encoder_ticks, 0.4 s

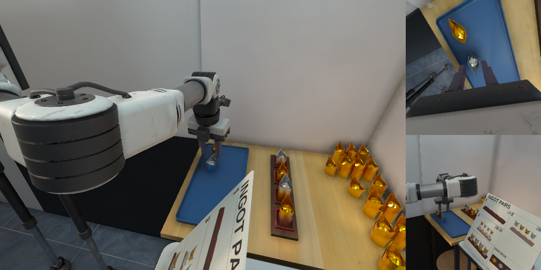R joints 27 95 -98 113 -90 72 9, 646 253 827, 4 15 -99, 97 -23 0, 37. Torso joints 600. Base. Camera 754 -297 1233, -20 83 -53, 98 22 -2
2356,3128,930,3338,1018,2863,2156,37,600,0,0,2048

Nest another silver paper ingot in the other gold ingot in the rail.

2347,3098,887,3329,974,2835,2162,37,600,0,0,2048
